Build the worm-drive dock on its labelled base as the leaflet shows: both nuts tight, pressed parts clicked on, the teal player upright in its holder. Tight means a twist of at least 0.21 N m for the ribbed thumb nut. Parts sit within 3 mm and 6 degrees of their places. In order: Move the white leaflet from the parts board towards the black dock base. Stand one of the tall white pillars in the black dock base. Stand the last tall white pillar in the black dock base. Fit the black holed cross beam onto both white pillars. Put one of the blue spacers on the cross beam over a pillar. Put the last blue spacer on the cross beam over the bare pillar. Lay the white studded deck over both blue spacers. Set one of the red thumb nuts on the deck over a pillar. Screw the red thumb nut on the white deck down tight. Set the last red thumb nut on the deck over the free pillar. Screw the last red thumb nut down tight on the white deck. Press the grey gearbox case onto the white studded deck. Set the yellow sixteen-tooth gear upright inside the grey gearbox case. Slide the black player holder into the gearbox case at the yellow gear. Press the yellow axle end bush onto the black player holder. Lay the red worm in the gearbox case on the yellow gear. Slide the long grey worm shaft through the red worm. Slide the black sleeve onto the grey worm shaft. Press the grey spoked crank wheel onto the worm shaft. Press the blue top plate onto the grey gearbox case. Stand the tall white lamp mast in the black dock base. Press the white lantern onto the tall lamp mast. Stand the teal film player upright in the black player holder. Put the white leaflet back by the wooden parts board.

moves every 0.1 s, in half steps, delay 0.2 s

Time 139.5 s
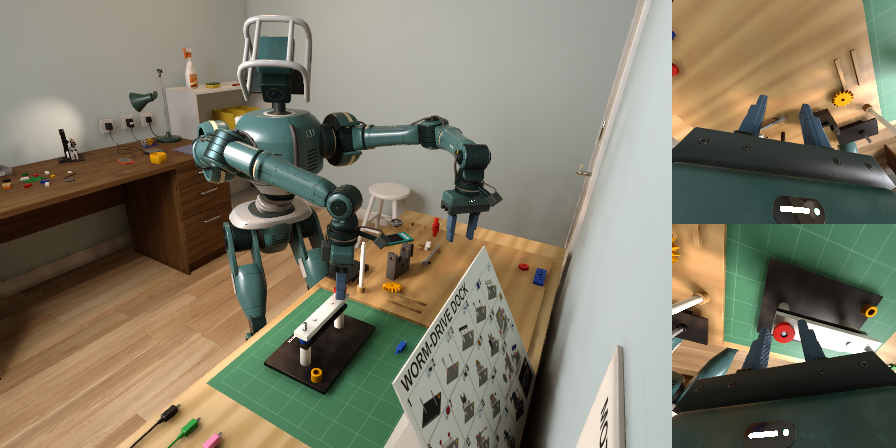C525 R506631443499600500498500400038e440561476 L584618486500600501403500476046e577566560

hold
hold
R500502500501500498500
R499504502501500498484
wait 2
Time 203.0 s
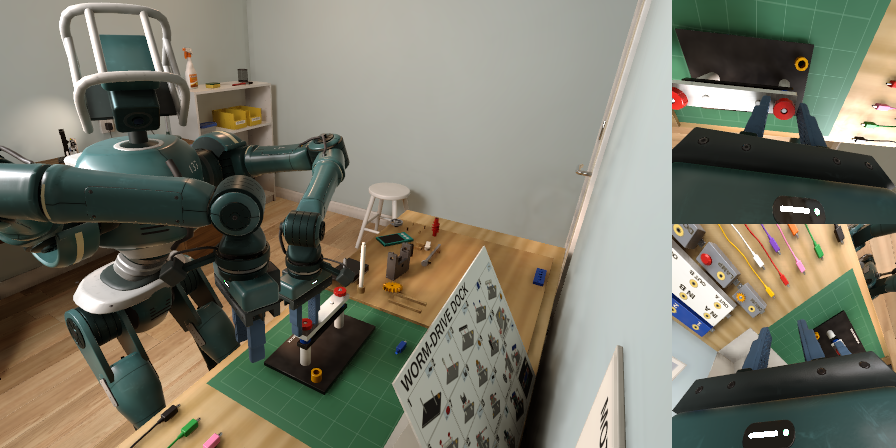C525 R471601364500600499444501583038e396542360 L488632413500600500447500415038e497564486

L500500500500436500500
hold
hold
L500500500500500500484
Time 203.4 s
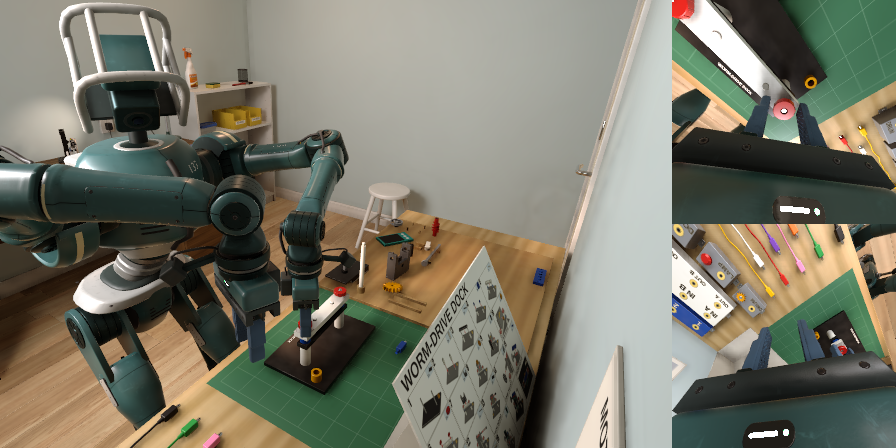C525 R471601364500600499444501583038e396542360 L488632413500600500513500401038e496562485

hold
hold
hold
L500500500500508500500
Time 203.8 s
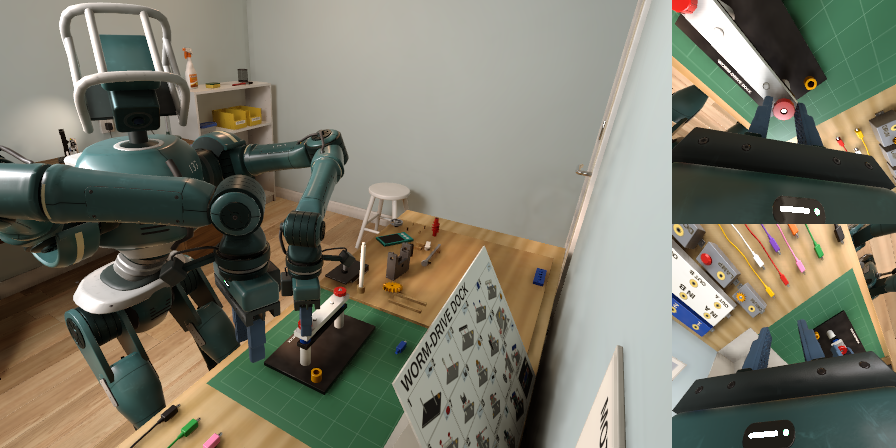C525 R471601364500600499444501583038e396542360 L488632413500600500514500401027e496562485

L500500500500548500494
L500500500500588500500
L500500500500604500500
L500500500500608500500
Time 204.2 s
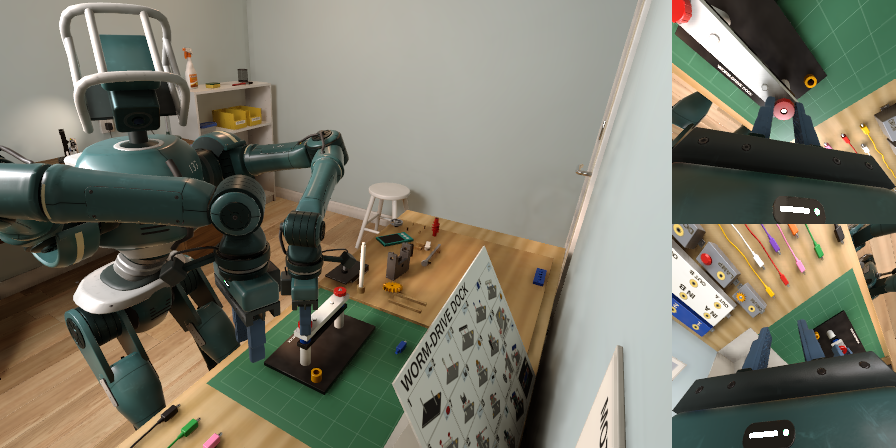C525 R471601364500600499444501583038e396542360 L488632413500600500489500401026e497563485

L499500502500610500500
L499500502502610501500
L499500502502610501500e501506498
L499500502500608500500
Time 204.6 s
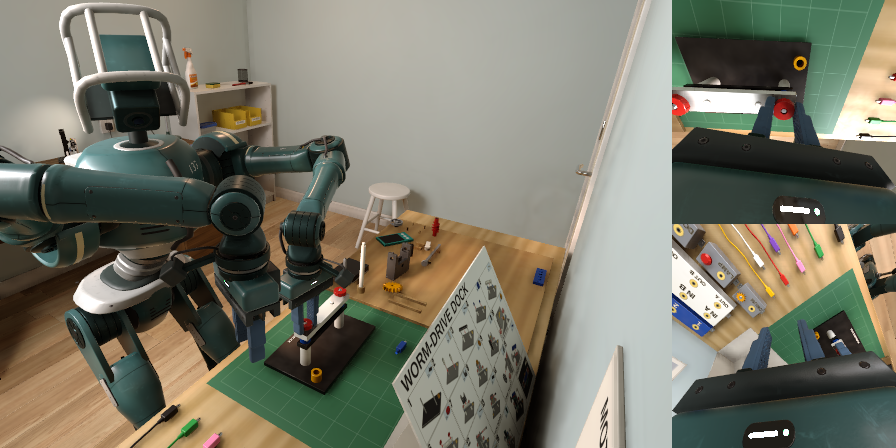C525 R471601364500600499444501583038e396542360 L488632412501600500426500433026e498566486

L499500502500608500500
L499498502502610501500
L499498502502610501500
L500498500500610500500
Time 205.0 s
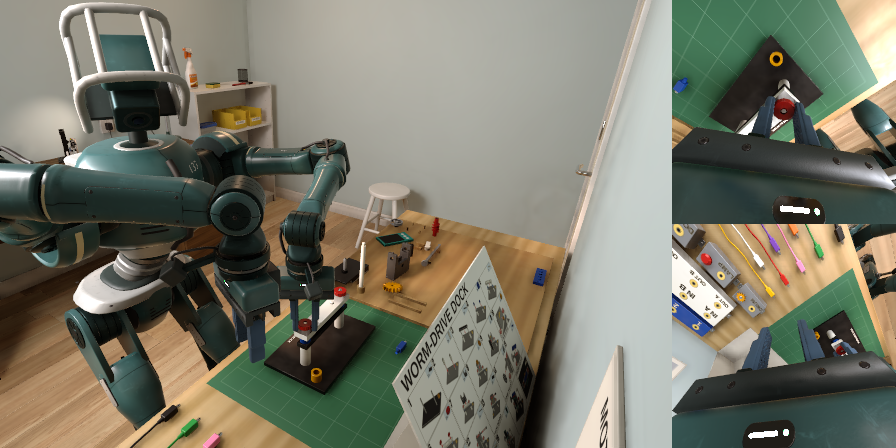C525 R471601364500600499444501583038e396542360 L488632412500600500400500509026e498568486

L502498501500610500500
L502498501500608500500
L502498501501608498500e500500500
L502498501501610498500
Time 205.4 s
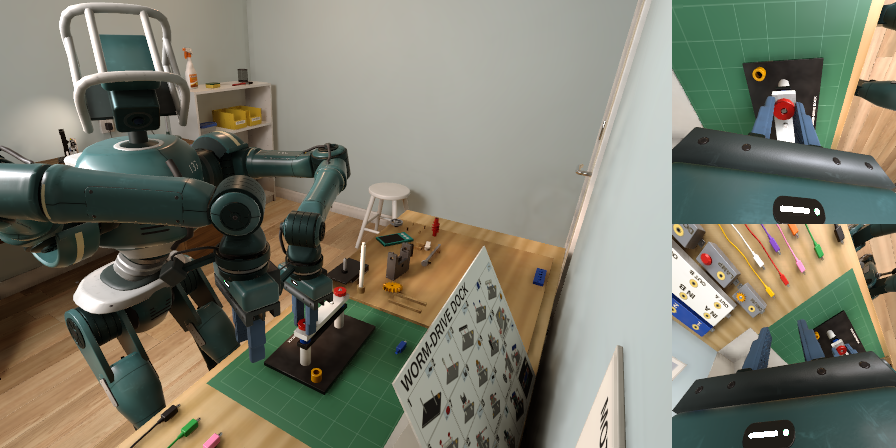C525 R471601364500600499444501583038e396542360 L488633413500600500440500580026e499571486

L502498501500610500500
L502498501500608500500
L500498500500608500500
L500498500500610500500
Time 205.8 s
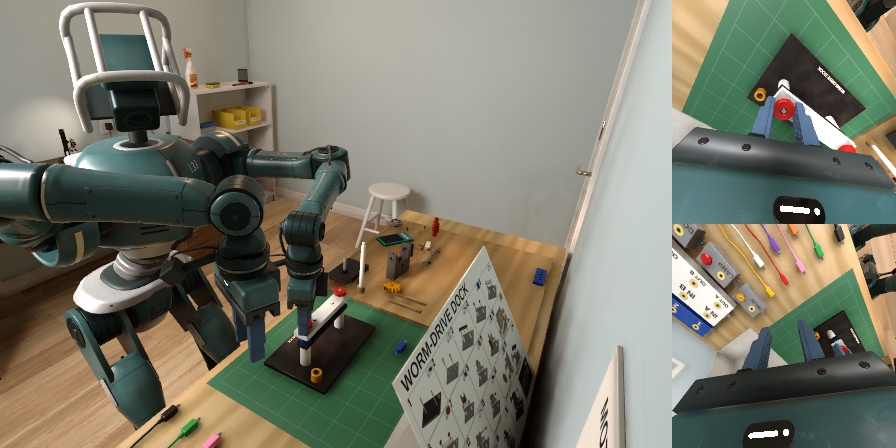C525 R471601364500600499444501583038e396542360 L488633413500600500529500596026e499572487

L500498500501610498500
L500498500501602498512
L500498500500564500500
hold
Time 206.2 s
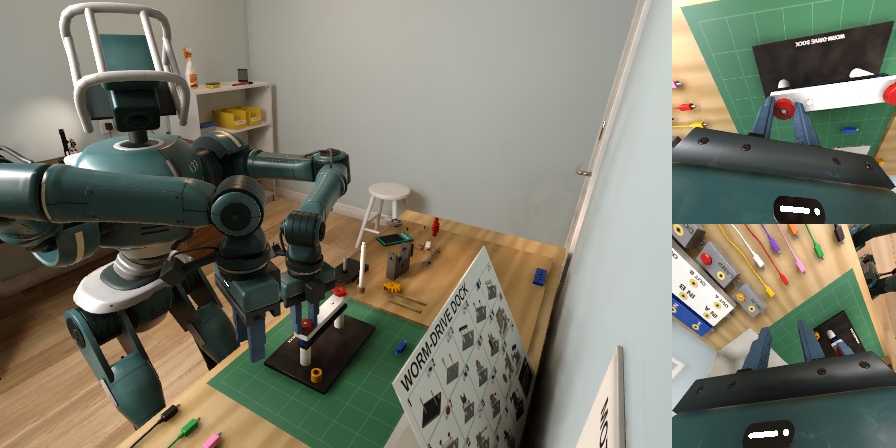C525 R471601364500600499444501583038e396542360 L488633413500600500585500553026e499574487

hold
hold
hold
L500500500500454500500
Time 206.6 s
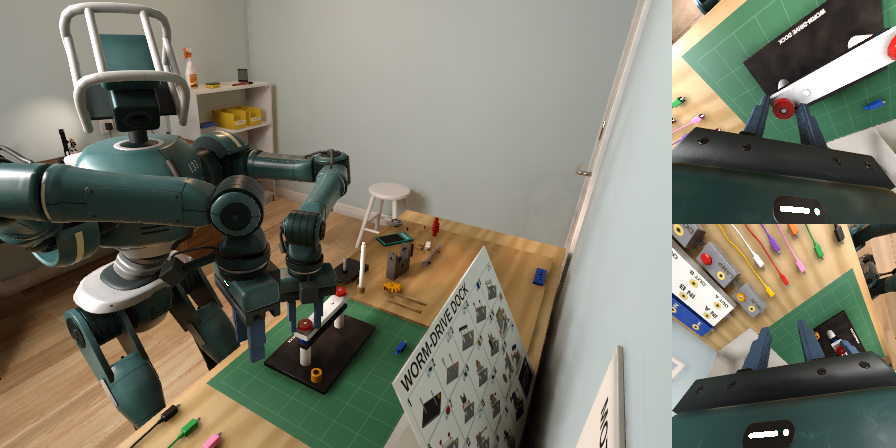C525 R471601364500600499444501583038e396542360 L488632413500600500596500527038e499574487

L500500500500408500500e498488499
L500500500500392500500
L500500500500392500500
L501500498500392500500
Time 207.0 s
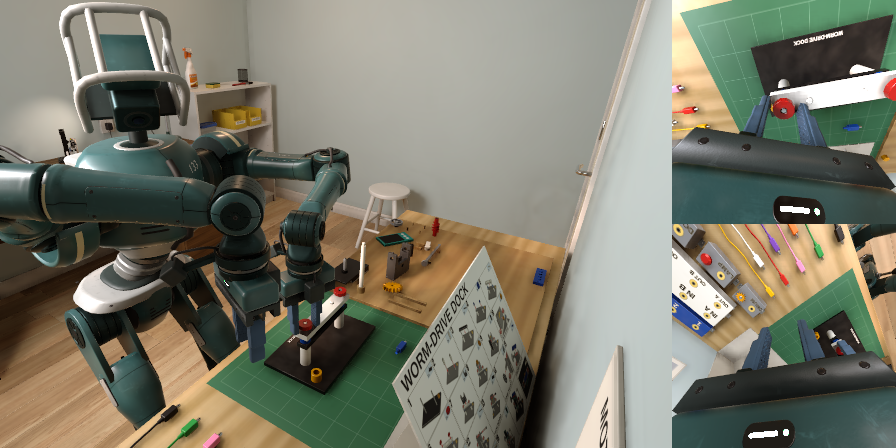C525 R471601364500600499444501583038e396542360 L488632413500600500575500566038e499573487

L500500500500390500500
L500500500500390500500
L500500500500390500500
L500500500500392500500e497484501
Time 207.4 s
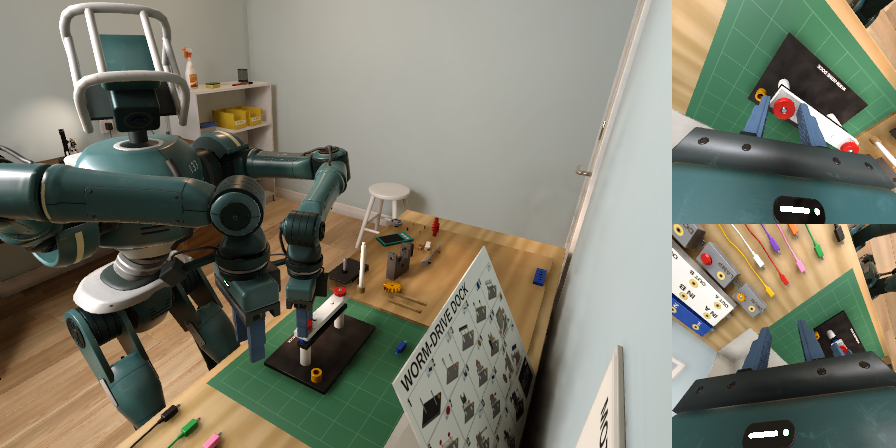C525 R471601364500600499444501583038e396542360 L488632413500600500492500600038e499572486

L500500500498392499500
L500500500498390499500
L500500500500390500500
L502500501500392500500
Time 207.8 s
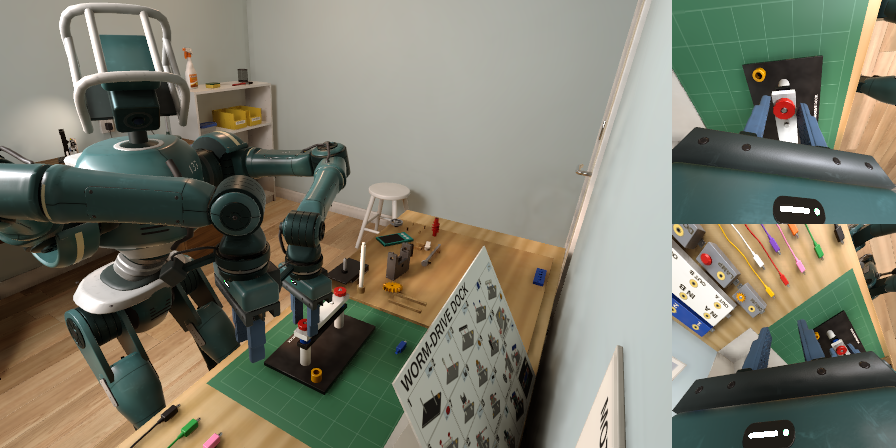C525 R471601364500600499444501583038e396542360 L488632412501600500428501569038e498569486

L500500500500392500500
L499500502500390500500
L500500500500390500500
L500500500498392499500
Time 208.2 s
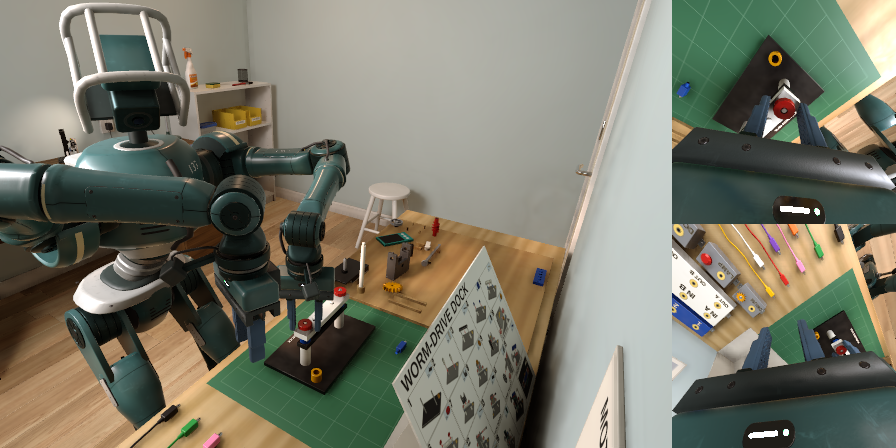C525 R471601364500600499444501583038e396542360 L488632413500600500402500483038e498567486

L500500500498392499500
L500500500500390500500e494482498
L500500500500390500500
L500500500500390500500
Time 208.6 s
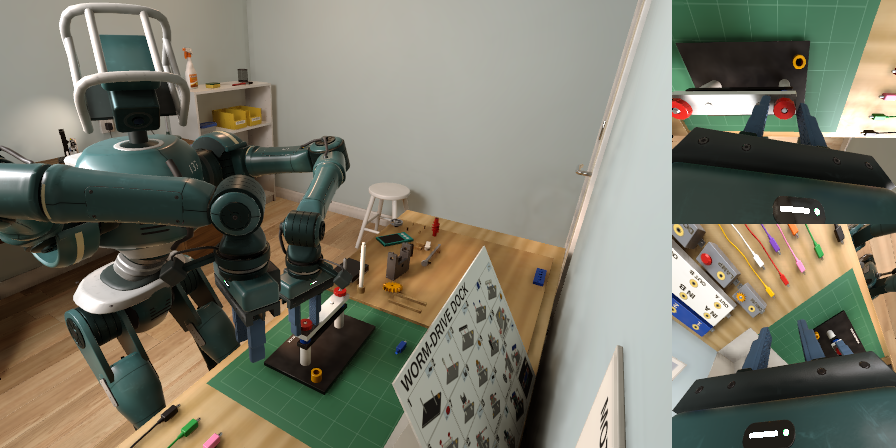C525 R471601364500600499444501583038e396542360 L488632413500600500446500416038e497565486

L500500500500398500500
L500500500500438500500
L500500500500478500500
hold
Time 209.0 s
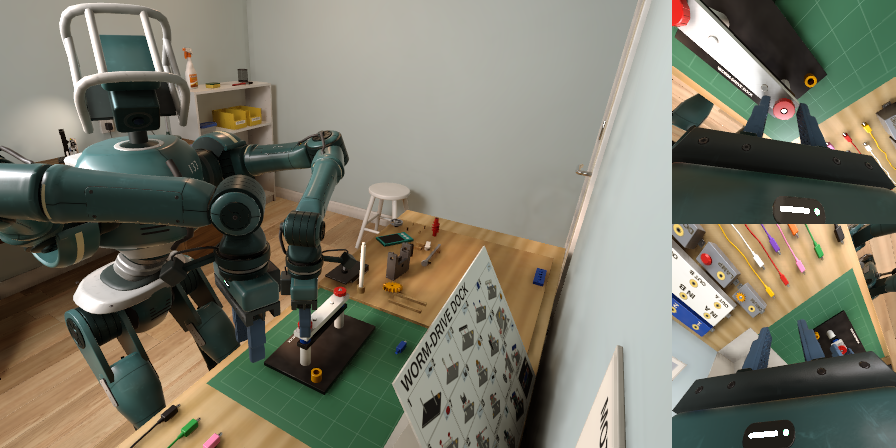C525 R471601364500600499444501583038e396542360 L488632413500600500510500400038e496562485

L500500500500502500484
hold
hold
hold
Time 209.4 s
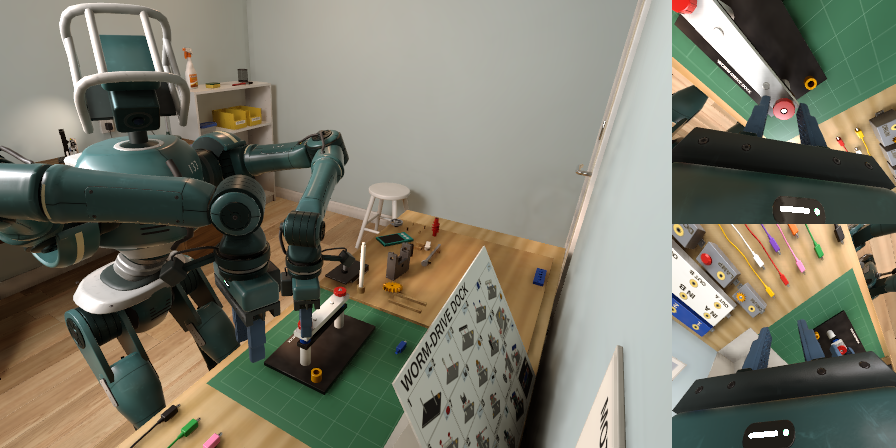C525 R471601364500600499444501583038e396542360 L488632413500600500513500401034e496562485

L500500500500508500500
L500500500500546500500
L500500500500586500494
L500500500500604500500
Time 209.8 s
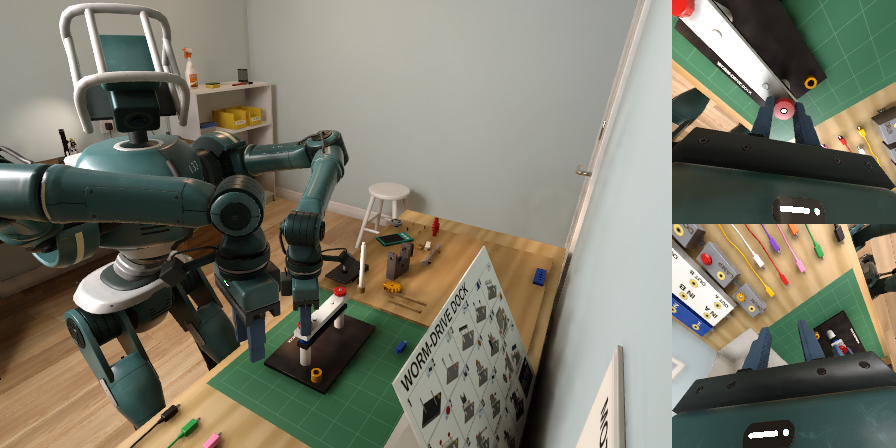C525 R471601364500600499444501583038e396542360 L488632413500600500498500400027e497563485

L500500500500608500500
L500498500502610501500
L500498500502610501500
L500498500500610500500e502506501
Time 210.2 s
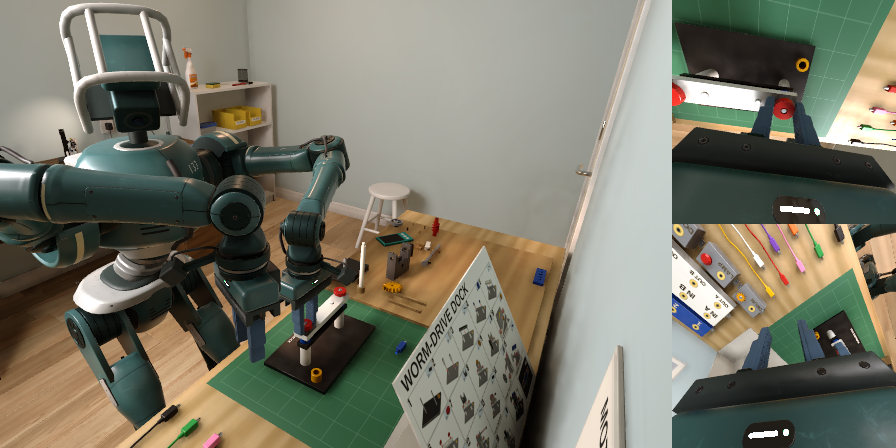C525 R471601364500600499444501583038e396542360 L488632413500600500426500433027e498566486

L500498500500610500500
L500498500500608500500
L500498500500608500500
L500498500500610500500
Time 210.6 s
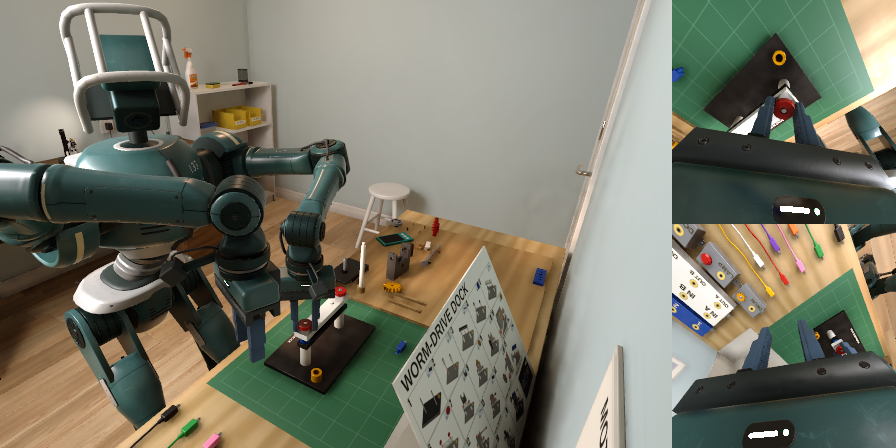C525 R471601364500600499444501583038e396542360 L488633413500600500400500499027e498568486

L500498500500610500500
L500498500500610500500
L500498500500610500500e500500500
L500498500500608500500
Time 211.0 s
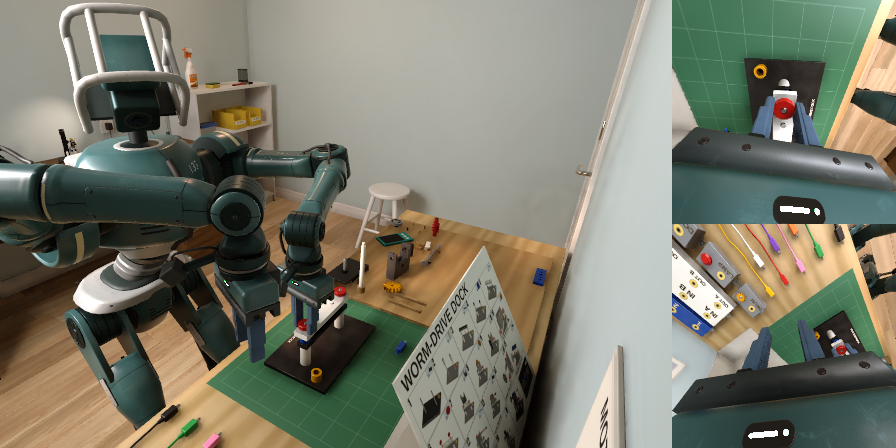C525 R471601364500600499444501583038e396542360 L488633413500600500432500573027e498570486

L500498500500608500500
L500498500500610500500
L500498500500610500500
L500498500501610498500
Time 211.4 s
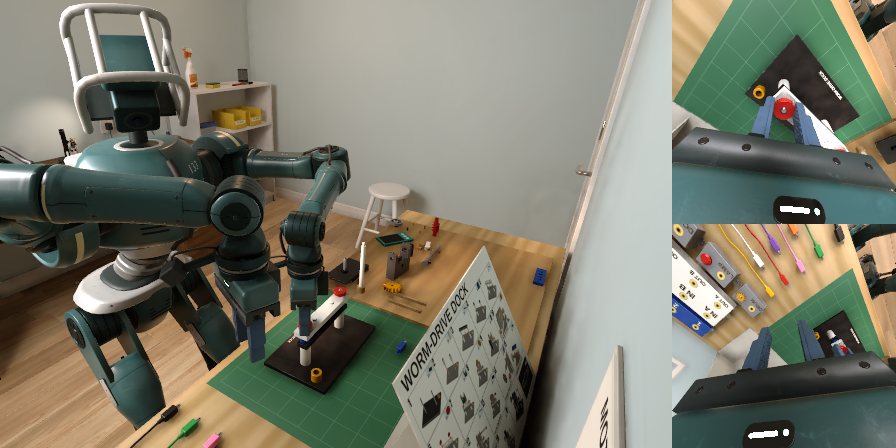C525 R471601364500600499444501583038e396542360 L488633413500600500508500600027e499571486

L500498500501610498500
L500498500502610501500
L500498500503602499511
L500498500501562498500
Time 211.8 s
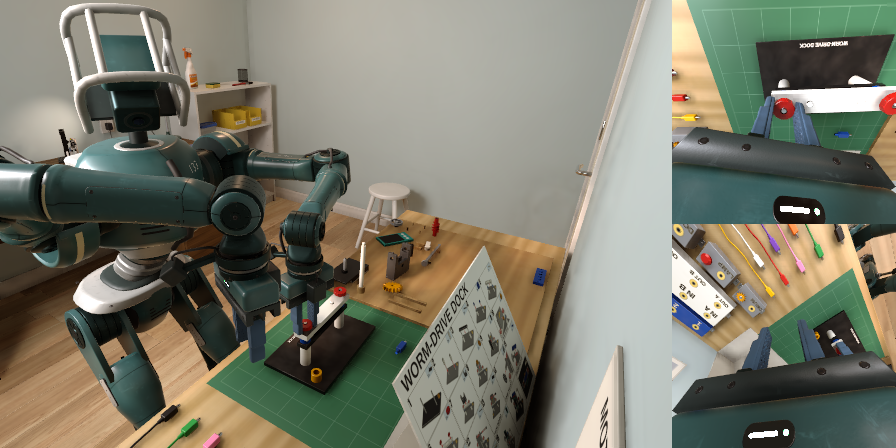C525 R471601364500600499444501583038e396542360 L488633413500600500585500552027e499574487

L500498500500522500500
hold
hold
hold
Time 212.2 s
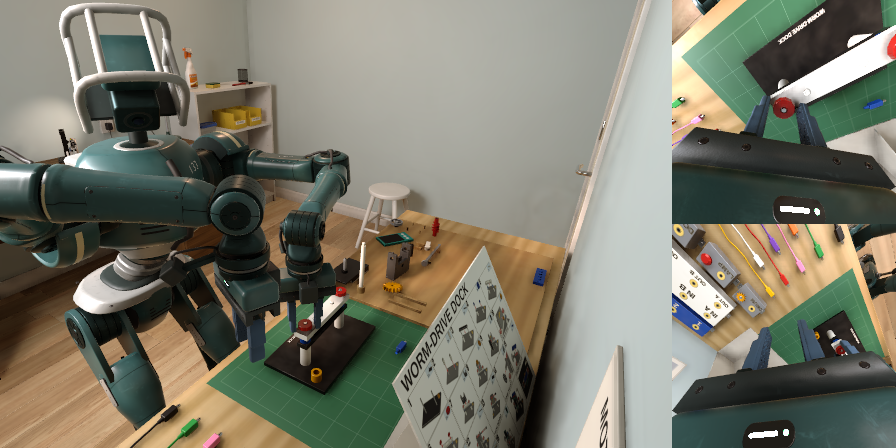C525 R471601364500600499444501583038e396542360 L488632413500600500596500526038e499574486

L500500500500454500500e499490502
L500500500500406500500
L500500500500392500500
L500500500500392500500
L500500500500390500500
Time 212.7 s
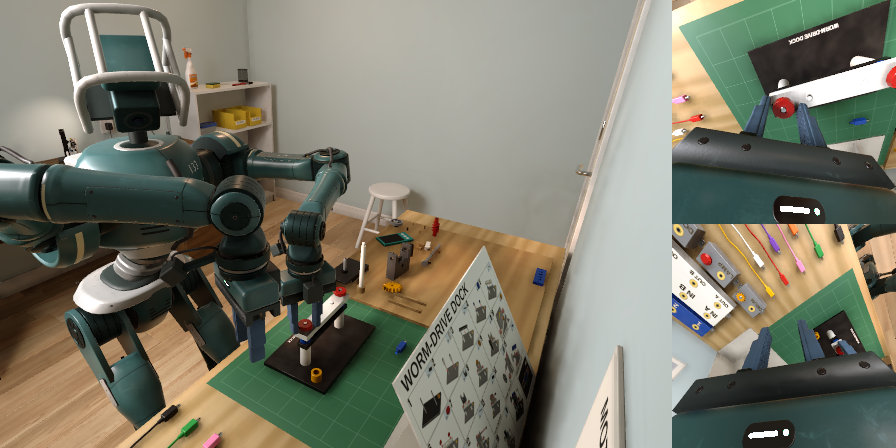C525 R471601364500600499444501583038e396542360 L488632413500600500575500566038e499573486

L500500500500390500500
L500500500500390500500
L500500500498392499500
L500500500498392499500e498486499
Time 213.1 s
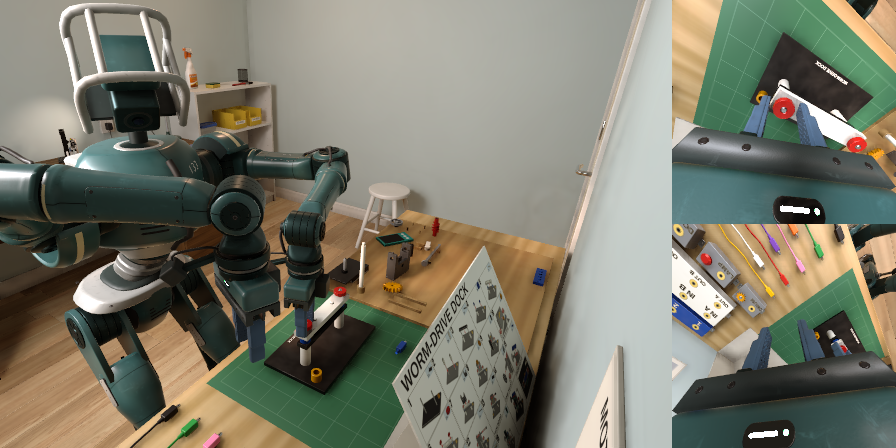C525 R471601364500600499444501583038e396542360 L488632413500600500512500599038e499572486

L500500500500390500500
L500498500500390500500
L500500500500392500500
L500500500500392500500
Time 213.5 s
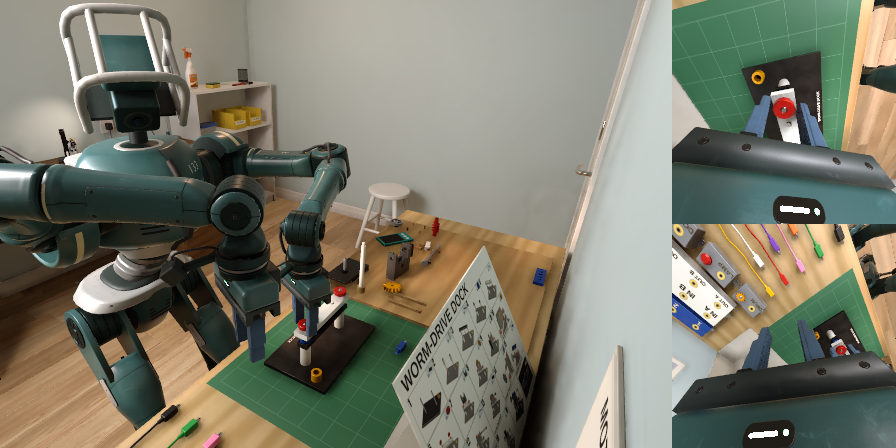C525 R471601364500600499444501583038e396542360 L488632413500600500435500576038e498570486

L500500500500390500500
L500500500500390500500
L500500500500390500500
L500500500498392499500e496482498
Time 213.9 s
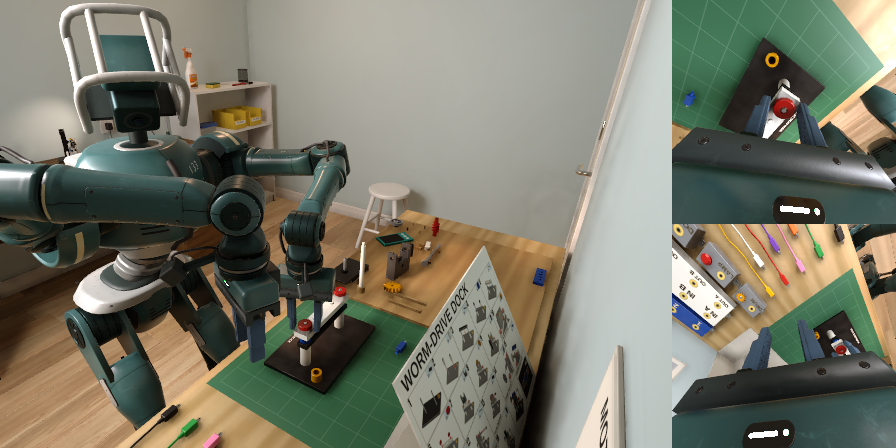C525 R471601364500600499444501583038e396542360 L488632413500600500400500503038e498568486

L500500500498392499500
L500500500500390500500
L502500501500390500500
L500500500500392500500
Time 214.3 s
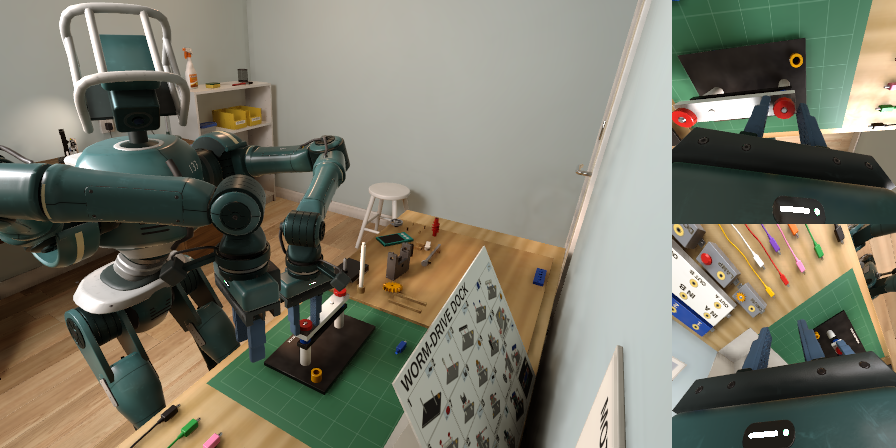C525 R471601364500600499444501583038e396542360 L488632413500600499430500428038e497565486

L500500500500400500500
L500500500500436500500
hold
hold
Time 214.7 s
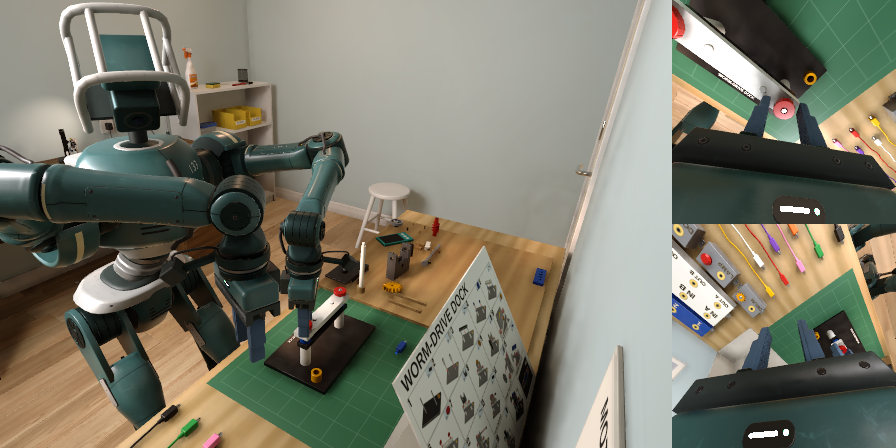C525 R471601364500600499444501583038e396542360 L488632413501600500503500400038e497563485

L500500500500500500484
hold
hold
hold
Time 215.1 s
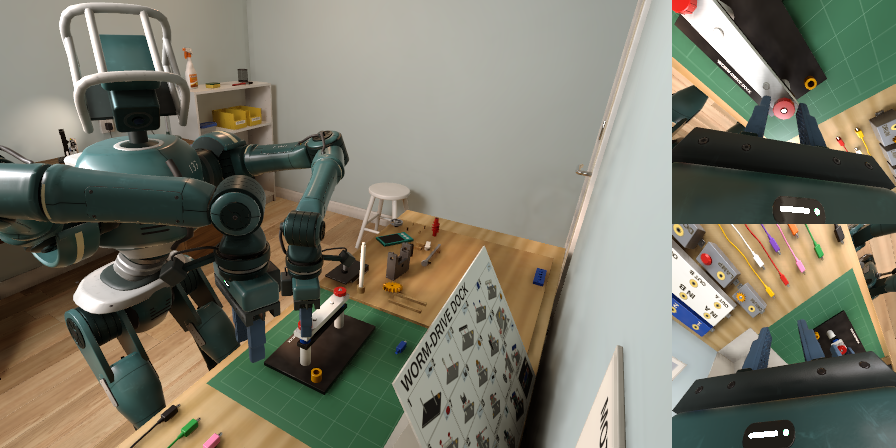C525 R471601364500600499444501583038e396542360 L488632413500600500514500401032e496563485

L500500500500508500500
L500500500500546500494
L500500500500588500500
L500500500502606501500
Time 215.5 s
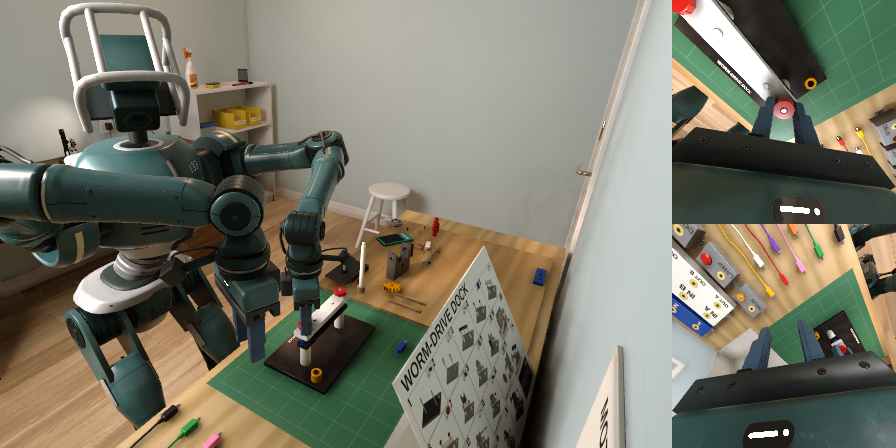C525 R471601364500600499444501583038e396542360 L488632413500600500507500400026e497563486

L500500500502608501500
L500500500500610500500
L499500502500610500500e502504501
L499500502500608500500
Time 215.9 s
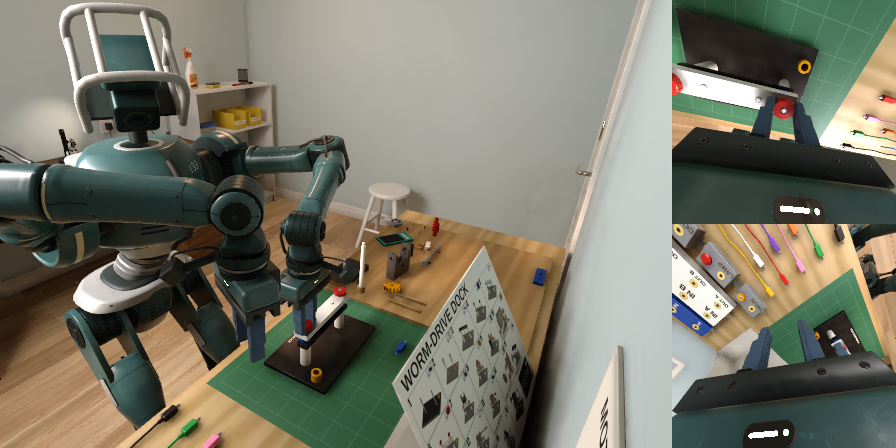C525 R471601364500600499444501583038e396542360 L488632413500600500442500419026e497566486

L499500502500608500500
L500498500501610498500
L500498500501610498500
L500498500500610500500
